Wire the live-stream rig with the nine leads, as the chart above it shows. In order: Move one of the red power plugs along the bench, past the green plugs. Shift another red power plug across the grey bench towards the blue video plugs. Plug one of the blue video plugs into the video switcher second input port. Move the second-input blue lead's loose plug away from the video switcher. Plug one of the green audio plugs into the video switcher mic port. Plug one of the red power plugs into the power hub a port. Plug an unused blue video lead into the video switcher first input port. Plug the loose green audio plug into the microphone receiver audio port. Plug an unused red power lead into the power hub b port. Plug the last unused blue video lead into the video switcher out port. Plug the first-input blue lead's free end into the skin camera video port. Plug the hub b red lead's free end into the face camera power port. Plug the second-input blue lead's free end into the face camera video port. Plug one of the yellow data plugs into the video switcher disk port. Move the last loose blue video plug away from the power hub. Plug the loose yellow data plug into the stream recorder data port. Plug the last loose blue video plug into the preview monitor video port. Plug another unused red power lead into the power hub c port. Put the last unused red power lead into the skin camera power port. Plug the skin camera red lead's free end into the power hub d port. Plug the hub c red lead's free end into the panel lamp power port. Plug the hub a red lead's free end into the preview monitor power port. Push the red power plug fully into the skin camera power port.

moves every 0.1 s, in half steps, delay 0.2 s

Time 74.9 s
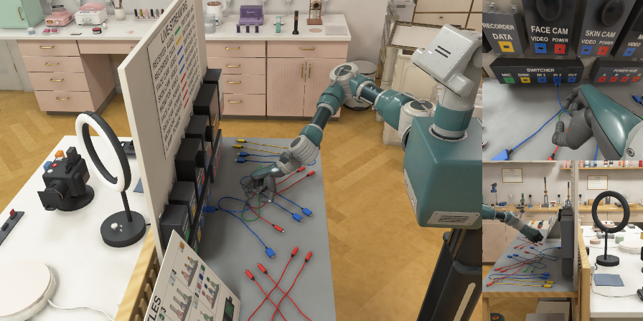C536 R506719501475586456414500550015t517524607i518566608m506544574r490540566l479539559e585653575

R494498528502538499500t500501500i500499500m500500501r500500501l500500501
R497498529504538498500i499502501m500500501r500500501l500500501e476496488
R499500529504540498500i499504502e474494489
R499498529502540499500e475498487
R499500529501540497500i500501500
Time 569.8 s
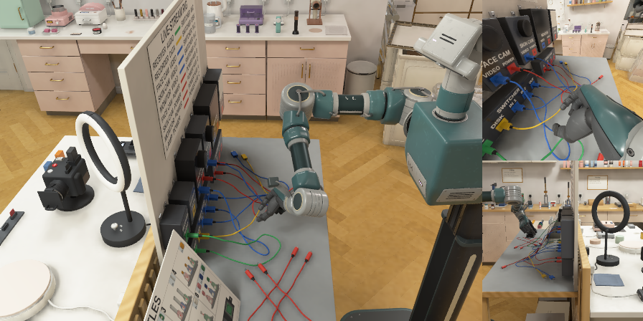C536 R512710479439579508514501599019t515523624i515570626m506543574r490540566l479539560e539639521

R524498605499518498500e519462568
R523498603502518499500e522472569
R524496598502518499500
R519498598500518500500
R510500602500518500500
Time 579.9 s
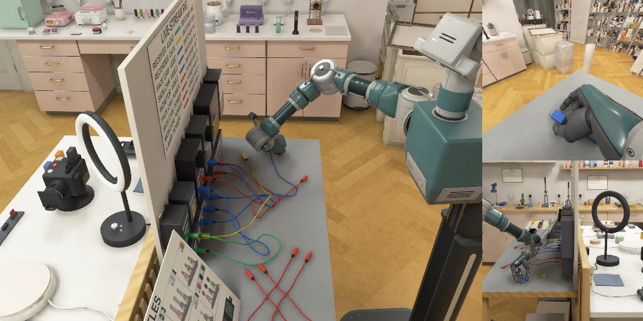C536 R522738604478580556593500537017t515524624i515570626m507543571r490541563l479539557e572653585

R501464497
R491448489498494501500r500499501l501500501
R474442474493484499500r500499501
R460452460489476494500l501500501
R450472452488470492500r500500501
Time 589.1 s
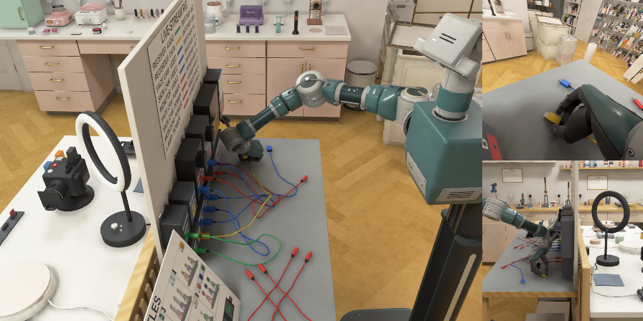C536 R500738589480590539590500544015t517521625i521555625m505546617r491533568l480534560e557657570

Rt492510498
Rt493509498
Rt495508498m500500501
Rt496507499m500500501
Rt497506499
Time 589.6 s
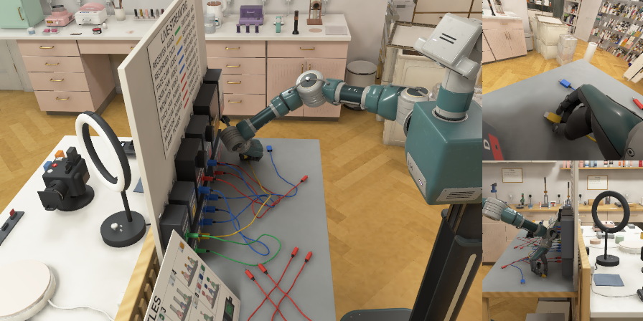C536 R500738589480590539590501544011t515524626i521555625m505546618r491533568l480534560e557657571

Rt498506499
Rt499506499
Rt500506499
hold
Rt501506499m500499499
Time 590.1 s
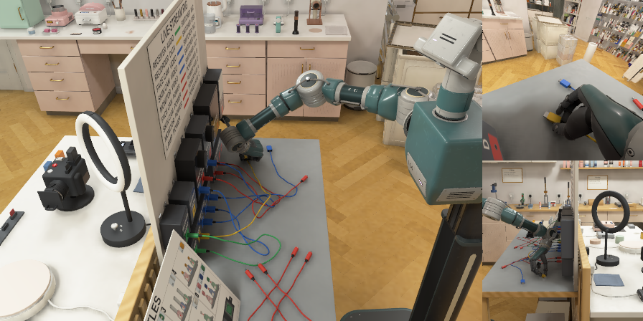C536 R500738589480590539590501544011t515524626i521555625m505547619r491533568l480534560e557657571

Rm500498498
Ri500499500
Ri499497500m500498498
R504502500498500505500t499505500m500498498
R504500500493500514500t498505499
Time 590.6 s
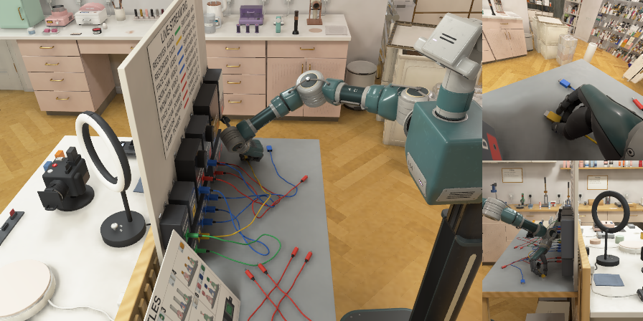C536 R500738589480590539590501544011t517525626i521555625m505547618r491533568l480534560e557657571

R504500500494500511500t497505499m500497499
R504498498498500505500i501500500m500498500
Ri501503500m500497500
Rm500498500
Rm500498500
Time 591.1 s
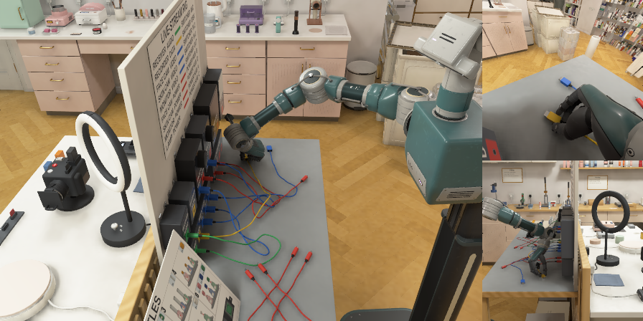C536 R500738589474590536589508544010t516524626i520554626m505546617r491533568l480534560e560656574

Rt499506499i500499500m500499500
R502496499
R502490499
R504484498
R508480499t501504499i499498499m500500499e502484504
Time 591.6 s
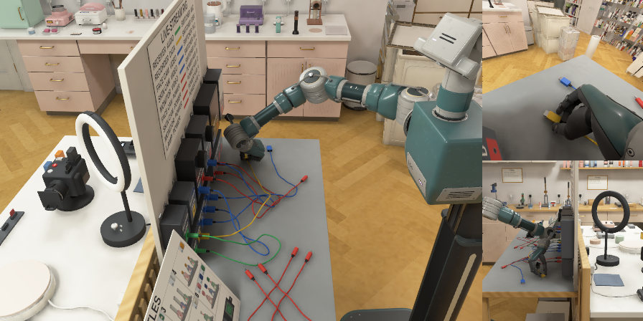C536 R500738589474590536589508544011t516525626i521556626m505546618r491533568l480534560e560655574

R512474497e506484508
R514470496i500499500e512486512
R510480498e508494508
Re499494498
hold
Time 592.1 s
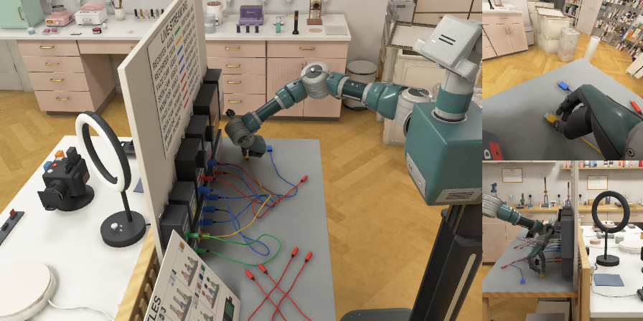C536 R501733589474590536589508544005t516530625i521554625m505546618r491533568l480534560e562652577

hold
hold
Rt500499500i500503500
Rt503490500
Ri500502500
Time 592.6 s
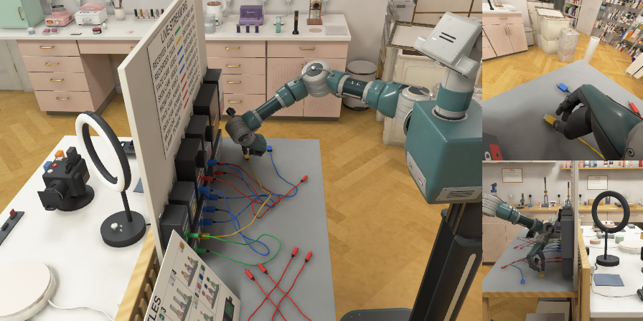C536 R502732589474590536589508544005t517530625i521554626m505546618r491533568l480534560e562651577

Rt502490500
Rt501494500i500499500
hold
Rt500498500
hold
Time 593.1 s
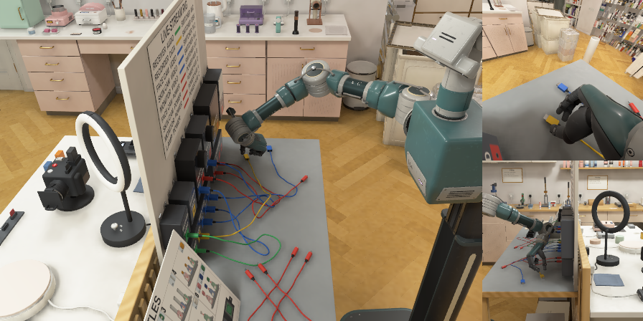C536 R502732589474590536589508544018t519518625i521556626m505546618r491533568l480534560e562651577

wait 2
R502510499503504492500t500501500
R498522501506506484500
R497526499505504487500
R501520497
R506514498
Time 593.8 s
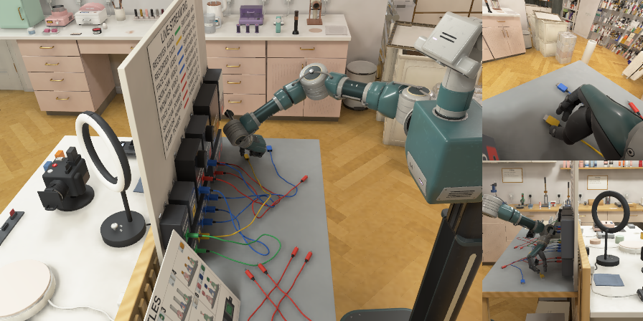C536 R502734590480590538591503542019t519517625i521555626m505546618r491533568l480534560e559653573

R504508498
R502504499
hold
hold
hold
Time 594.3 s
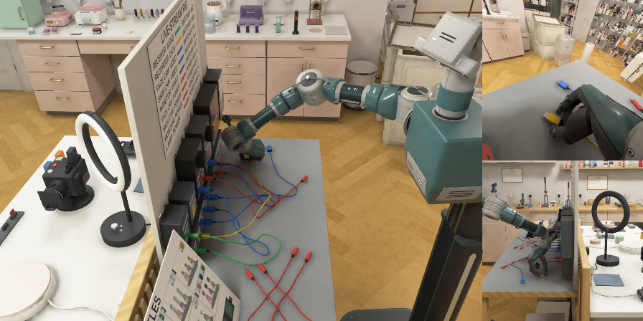C536 R502738590482590539591500542018t519518625i521555626m505546618r491533568l480534560e557656571

Rt500508501i500499500
Rt499506501
Rt499507501
Rt498508500
Rt497509500
Rt498511499
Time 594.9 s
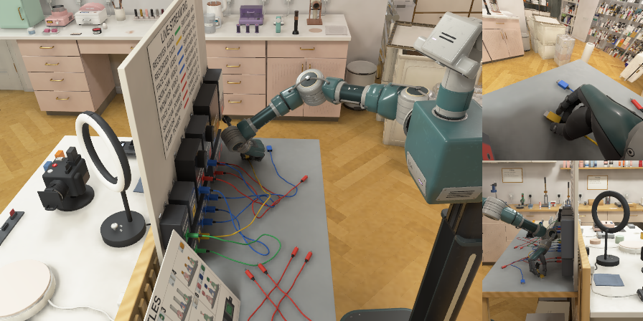C536 R502738590482590539591500542013t519523626i521555626m505546618r491533568l480534560e557656571

Rt499513498i499498499
R504500498t501516497m499498500
Rt502516497i499496499m499496500
Rt503516496i500494498
Rt503517496i501492497m500495498
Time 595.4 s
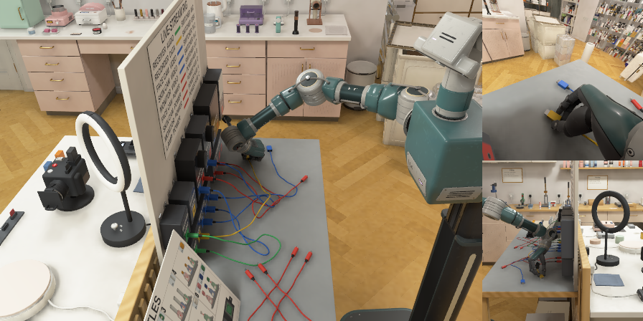C536 R501738589482590539591500542009t519527627i521556626m505548618r491533568l480534560e557656571

Rt502518495m501494496
hold
R502504499497500499500
R502506499t495510498m499499498
R502506499497500499500t492516495m499500498
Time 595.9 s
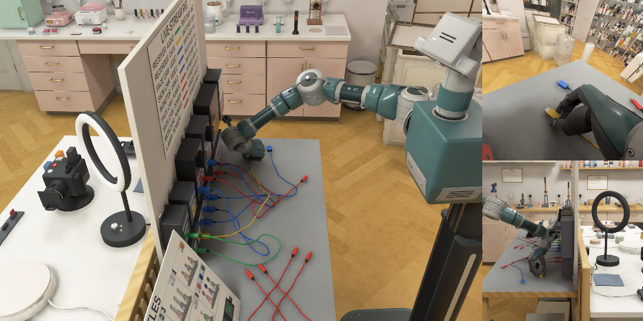C536 R502738590482590539591500542007t524530626i522558626m506547620r491533568l480534560e557656571

Rt492521494
R503502497t491521493m500498498
R505498496t491521493i499493498m500496497
Rt492521493m500494496
hold
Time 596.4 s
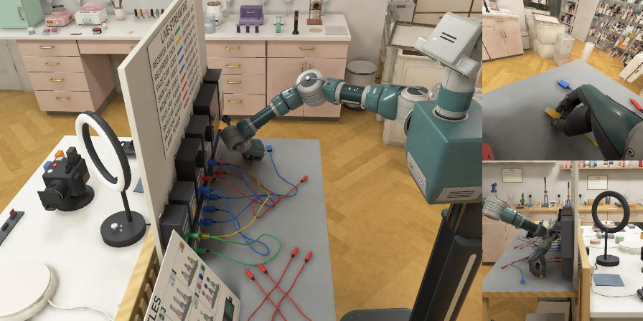C536 R501738590482591538591500542008t521531626i523558626m505550620r491533568l480534560e557656571

R504500498
hold
hold
R504496498
R504492498
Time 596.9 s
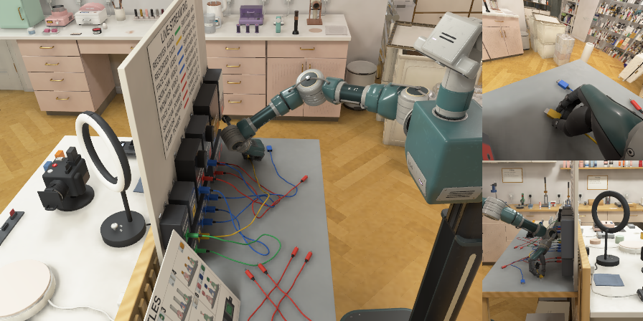C536 R502738590482591538591500542008t520532626i523559627m505551620r491533568l480534560e557656571

R503488497
R503484497
R504478498
R506476498
R506484498
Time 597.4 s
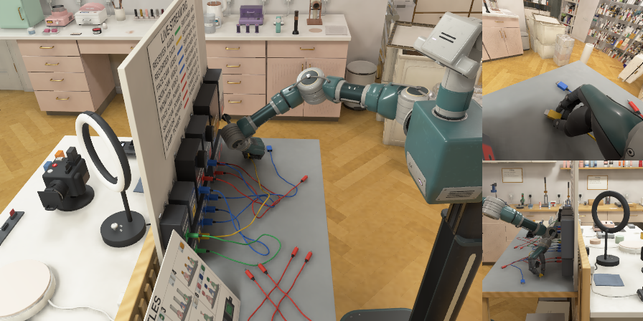C536 R502736590483591538591500542009t517532626i522559627m505553621r491533568l480534560e558655572

hold
hold
hold
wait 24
R510478494
R522458486500496500500
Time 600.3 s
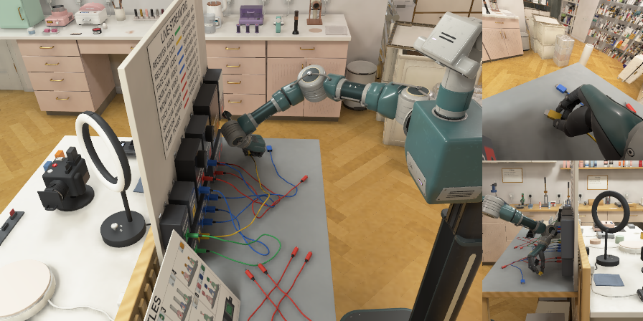C536 R502733590483591537591500542009t517532626i522559627m505553621r491533568l480534560e559653573

R540446471500488500500
R554446454500480500500
R561446438500474500500
R559450428500472500500
R552456418500472500500
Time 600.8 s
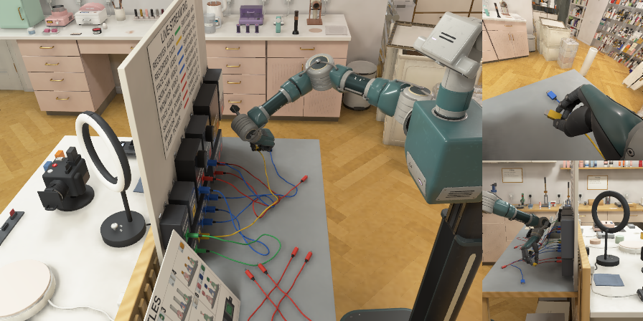C536 R511722582479591535586500551009t517532626i522559627m505553621r491533568l480534560e565647580

R546460412500474500500
R540462410500474500500
R537464407500474500500e480468478
R534466406500474500500e472458468
R534466406501476497500e467452462
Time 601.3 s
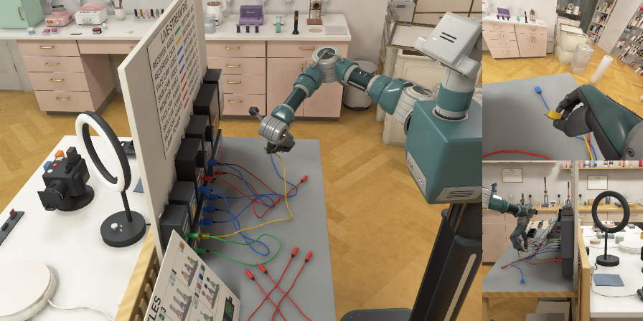C536 R523712563471591529572501570009t517532626i522559627m505553621r491533568l480534560e570641584

R534466404499476498500e462450451
R527468402499474498500e459440439
R517472400500474500500e455448428
R506476400500476500500e456448414
R496478398499478498500e458458414
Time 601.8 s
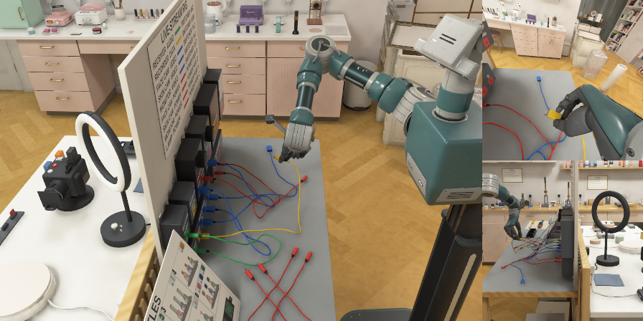C536 R531703537465591522553500585009t517532626i522559627m505553621r491533568l480534560e561628572

R492480397499478498500e462470414
R490480398500478500500e471464408
R489480401500478500500e479464407
R488480399498480501500e484474414
R482482399498480501500e487480417
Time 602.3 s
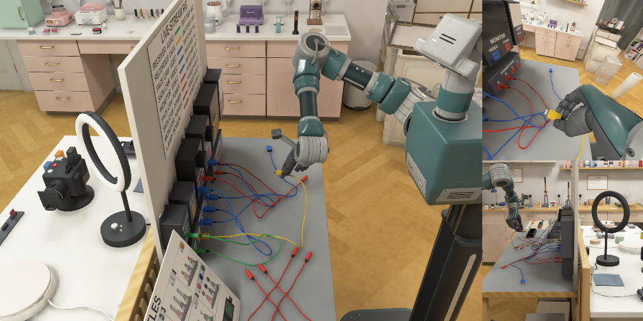C536 R530697508461591514532499595009t517532626i522559627m505553621r491533568l480534560e550617547

R467486405498480501500e489488422
R451490414497484499500
R437496422497488499500
R429500428498490501500
R422500433498490501500
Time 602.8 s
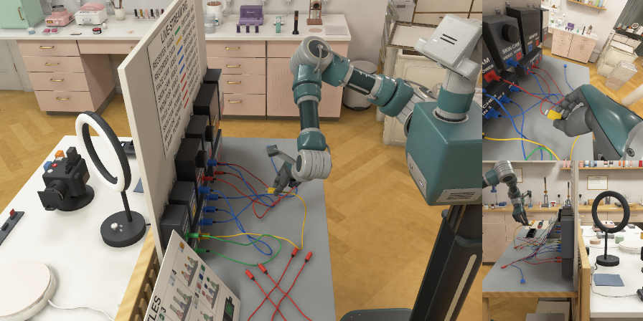C536 R521694483460591506517501599009t517532626i522559627m505553621r491533568l480534560e547612525

R420500438498492501500
R412502454499494503500
R406506472497496503500
R407508491e486548482
R416510502498498501500e482560494
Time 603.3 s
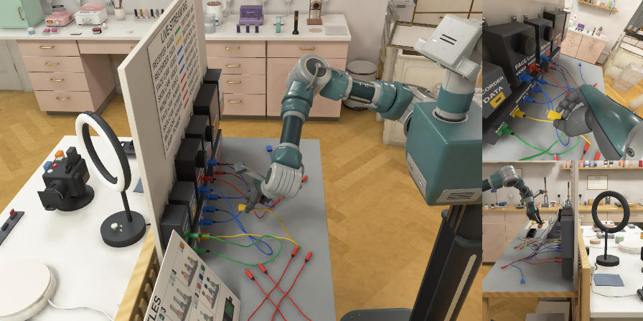C536 R498694467459591503510502600009t516532626i522559627m505553621r491533568l480534560e544619511

R432510509e484560498
R449506508e490546496
R474504504e493530494
hold
R503500501
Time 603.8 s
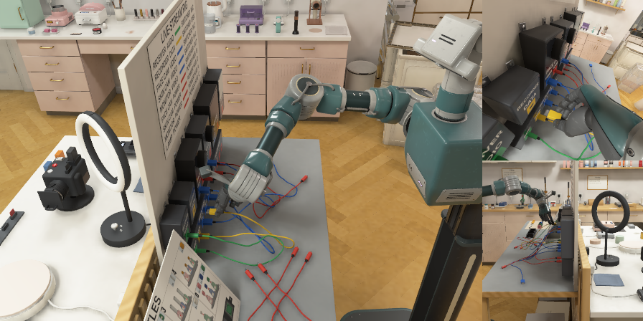C536 R479696467459591501509503600009t516532626i522559627m505553621r491533568l480534560e540632508

hold
hold
hold
R502498499
hold
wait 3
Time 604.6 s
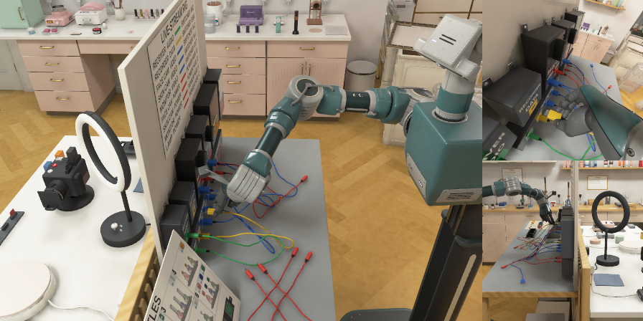C536 R479696467459591501508503600009t516532626i522559627m505553621r491533568l480534560e540633508

hold
hold
hold
hold
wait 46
Rt505497502
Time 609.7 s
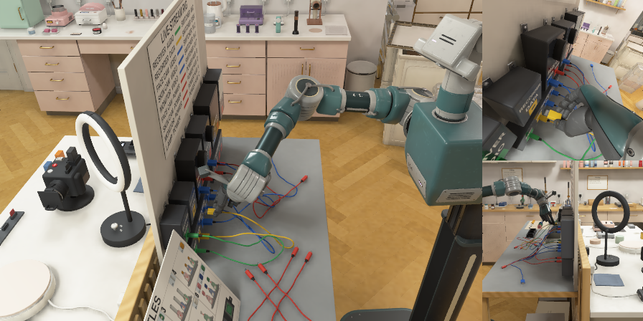C536 R479697467459591501508503600009t516532626i522559627m505553621r491533568l480534560e540633508

Rt505494502
hold
hold
hold
hold
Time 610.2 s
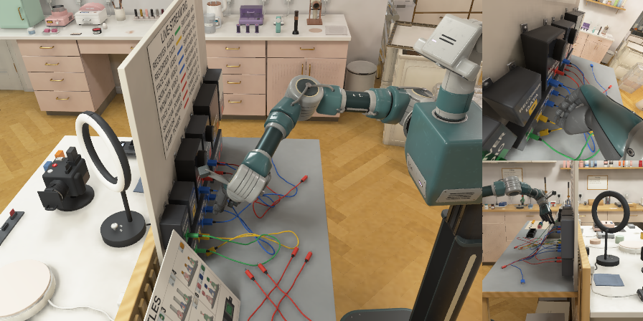C536 R479696467459591501509503600000t519538625i522552624m505544616r491533568l480534560e540633508

hold
hold
hold
hold
hold
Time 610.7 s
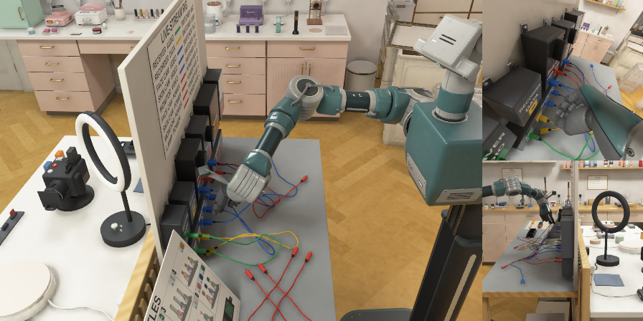C536 R479696467459591501509503600000t520537625i522551624m505544616r491533568l480534560e540633508

hold
hold
R518512497500498504500t495497500i496505501m500494481r500507499l499504497
R531530496501492508500t496494500i495512502m501498461
R530554498503486512500t496494500i495511501l499503498
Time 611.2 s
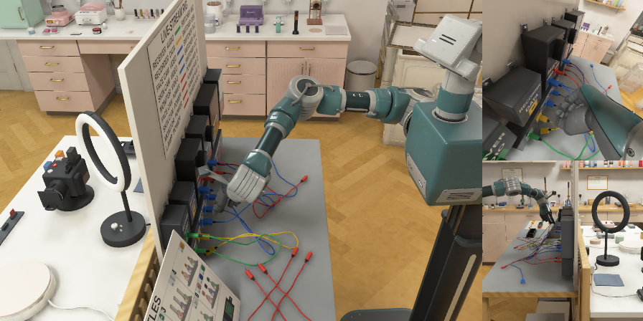C536 R479696467459591501509503600000t520537625i522551624m505544616r491533568l480534560e540633508

R519572503504484514500l500501501
R506578504504484514500
R497572503503484512500i499501500m500501499
R494560502502486510500m500501499l500501501
R496546502501490508500e498532505
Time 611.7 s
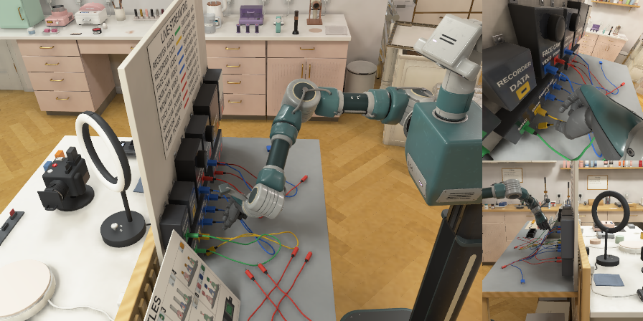C536 R484711468450586497497501600006t515531625i516562625m506542577r491539567l479538558e539638511

R498524501m500501499e499526507
R500508500500498500500m500501499
hold
Rm500500499
R502498499503500501500t500502500i500498500
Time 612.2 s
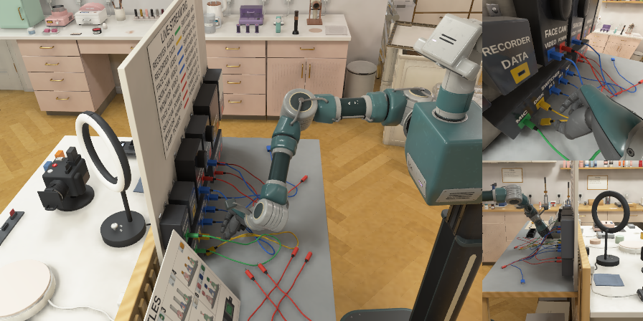C536 R482721468445584494489500599007t515530625i516563625m506543576r491540567l479539559e538644512

R498504494509498501500t500507499i500495499m500500499r499501499
R492512492516494502500t500502500i500498500e501526476
R489518489519494503500
R490520491521494504500e504546474
R491526493523490503500e505556481
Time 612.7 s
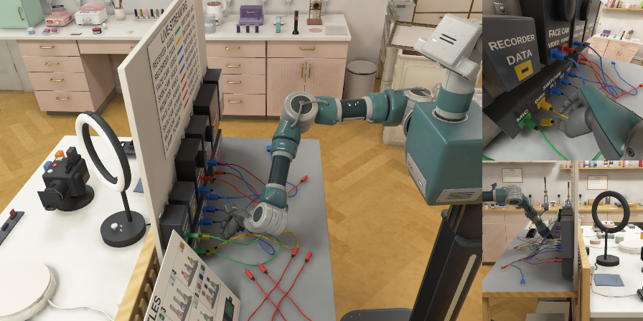C536 R481722468445584497488496599002t515534624i516560625m506543574r490540566l479539559e538647509

R493534499523488503500e506556482
R494532502515492505500e506544489
R498530505e505536496
R499524507e503532503
R500522506e503528503
